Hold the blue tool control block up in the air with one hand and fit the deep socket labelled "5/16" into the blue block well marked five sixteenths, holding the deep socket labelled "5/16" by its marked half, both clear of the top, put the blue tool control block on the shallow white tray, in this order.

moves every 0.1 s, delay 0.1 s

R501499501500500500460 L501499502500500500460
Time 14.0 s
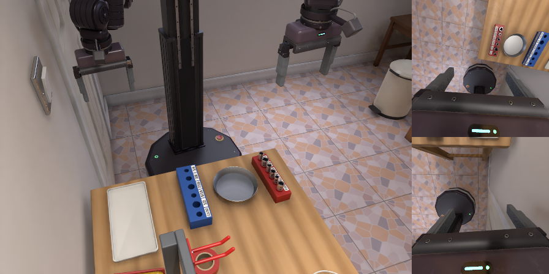C543 R436624427500600500408500461110e430586515 L555600409500600500408500461110e547564497

R504499499499500500460 L499501500499500500460
R508499496498501499460 L497504497497501499460
R517498491495501498500 L493510492495501498500
R527498483492502498471 L490516486492502497460
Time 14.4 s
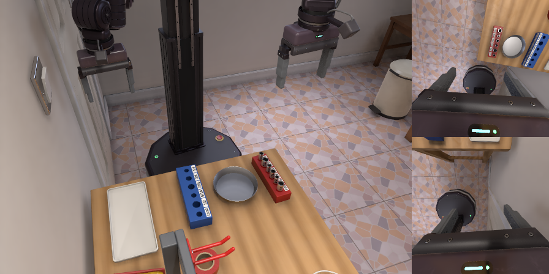C543 R438624425501600498408500462090e430586514 L554601407501600497408500462094e547564497

R535498477490503497500 L486522480488503496460
R541497473489503496500 L483525477486503495461
R544496471488503496500 L482525477487503495500
R545496471487503496500 L484522479488503496500
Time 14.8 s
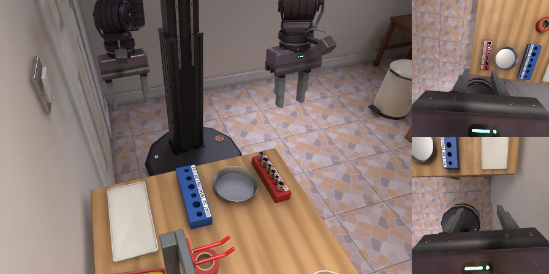C543 R454623414505598483406499465068e435587510 L547611398507598480406500465037e548566499

R545496471487503495500 L489516485490502497500
R544496471488504495500 L493509491493501498500
R543496473488504496500 L496504496
R540495474488503496500 L499501500498500500500
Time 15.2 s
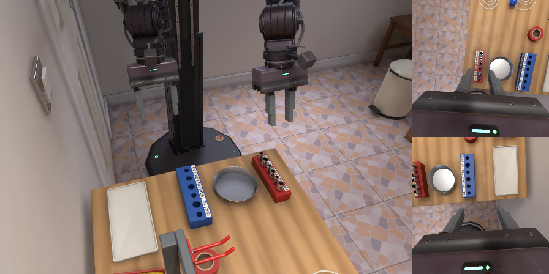C543 R472622402510594467405499470068e443587505 L542618391511594469405500468034e548566499

R533496479490502497500
R524497486493501498500
R513498492496501498500
R505498498
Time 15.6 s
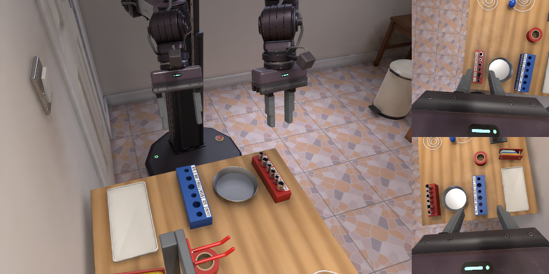C543 R487621391512587453403500474068e449586500 L542619391511594467405500468034e548566499

R501499501499500500500
hold
hold
R500499501
hold
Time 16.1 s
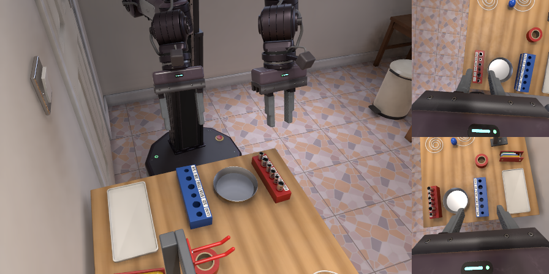C543 R488621391513587452403500474068e450586500 L542618391511594467405500468034e548566499

L500498502
R500498502
L500498503
hold
R500499502
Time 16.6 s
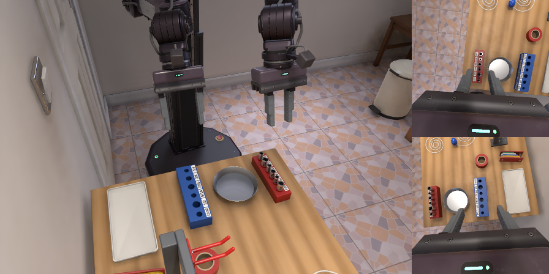C543 R487621391513587452403500474068e450586500 L542618391511594467405500468034e548566499

hold
hold
R501504501e506503498 L500503501e500501496
R501511501e506510498 L500510501e500508496
R501517502e503517498 L501517502e499515497
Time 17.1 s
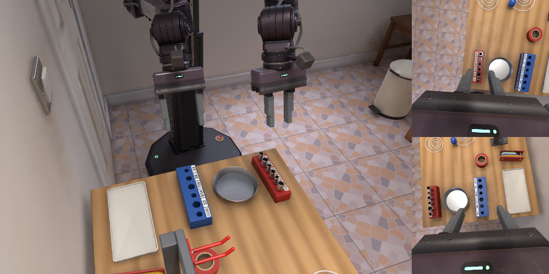C543 R488622391513587452403500474068e451587500 L542620391511594467405500468034e549567499

R500522501e502520499 L501522502e499518497
R500523501e503520500 L500524502e499518497
R500521502e503519499 L500522501e500517497
R500519502e502519498 L500519502e500517497
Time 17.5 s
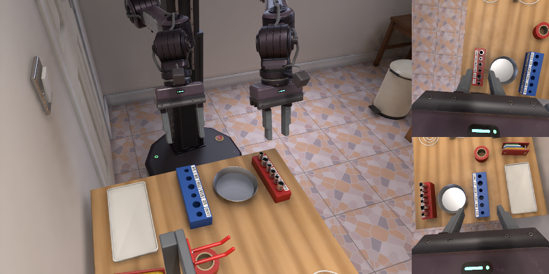C543 R488632391513587452403500474068e452595501 L542630391511594468405500468034e548575499

R500518501e501519498 L500518502e500517497
R500517501e501519497 L500518502e499517497
R500518501e501519498 L501518501e499517497
R500518501e501519498 L500518501e499517497
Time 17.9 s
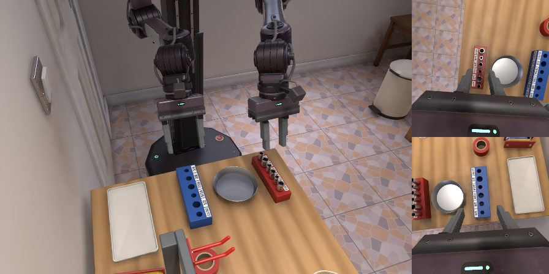C543 R488641391513587452403500474068e452604501 L542639391511594467405500468034e548584499

R500518501e501519498 L500517502e500517497
R500517501e501519497 L500516502e500517497
R500513501e500519496 L501514502e500517497
R500506501e499514496 L500507501e499511497
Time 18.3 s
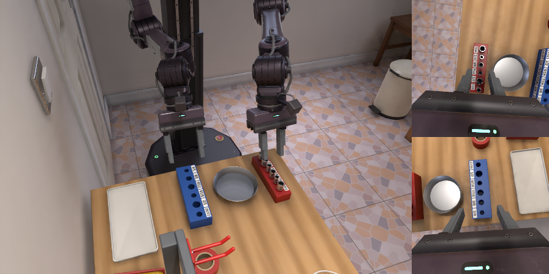C543 R488649391513587452403500474068e452613501 L542646391511594467405500468034e549593499

hold
hold
hold
L501500502
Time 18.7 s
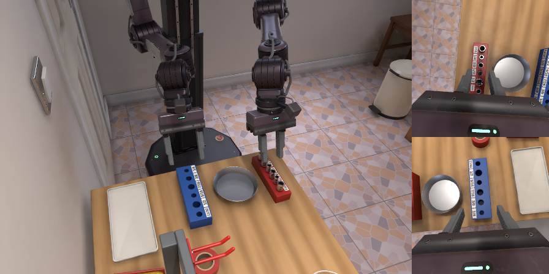C543 R487650391513587452403500474068e451616500 L542648391511594467405500468034e548596499

hold
R501502501 L501501501
R500506501 L500504501
R500512501 L500509501
R500519501 L500514501
